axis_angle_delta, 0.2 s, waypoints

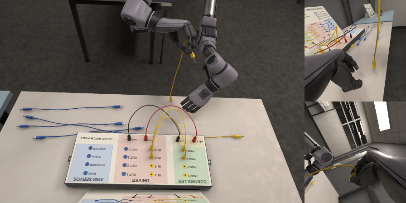R 693 27 389, 50 52 -69, -16 84 52, 0, tips 15 37 125, 21 57 127, 5 48 122, -11 48 122, -28 49 109. L 664 78 61, -27 -27 -92, -73 68 2, 31, tips 15 -24 124, 23 -70 125, 5 -70 125, -13 -71 122, -33 -71 109. Base. Camera 1268 -113 839, -61 3 -79, -1 100 4

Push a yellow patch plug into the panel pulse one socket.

right position: 0.0 0.0 0.0; gripper: 0.0; thumb: 0.6 2.2 -0.9; index: -0.2 -2.5 -1.1; middle: 0.0 0.0 0.0; ring: 0.0 0.0 0.0; little: 0.0 0.0 0.0
left position: -0.5 -2.5 -0.5; rotation: 0.87 -0.25 -0.43 0.9; gripper: 3.1; thumb: 0.0 0.0 0.0; index: 0.0 -0.1 0.0; middle: 0.0 0.0 0.0; ring: 0.0 0.1 0.0; little: 0.0 0.0 0.0
base: 0.0 0.0 0.0
